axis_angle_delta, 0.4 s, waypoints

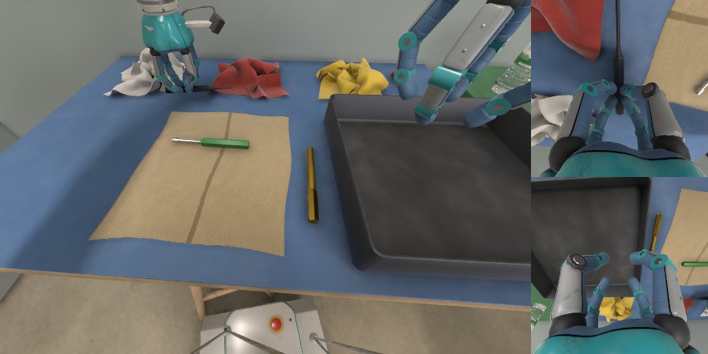R 296 -198 153, 0 0 -100, 86 51 0, 42, tips 0 -28 123, 28 0 123, 0 28 123, -28 0 123. L 589 96 38, 0 1 -100, -71 -71 -1, 11, tips 0 11 121, 14 0 122, 0 -13 122, -13 0 122. Base. Head -9 52. Camera 151 -11 254, 61 -9 -79, -15 -99 0

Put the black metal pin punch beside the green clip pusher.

right position: 0.0 0.0 0.0; gripper: 4.2; thumb: 0.0 0.0 0.0; index: 0.0 0.0 0.0; middle: 0.0 0.0 0.0; ring: 0.0 0.0 0.0
left position: -14.4 -4.5 1.5; rotation: -0.04 0.00 -1.00 10.6; gripper: 0.0; thumb: 0.0 -1.5 -0.9; index: -2.5 0.0 -1.6; middle: 0.0 2.4 -1.6; ring: 2.4 0.0 -1.6
base: 0.0 0.0 0.0
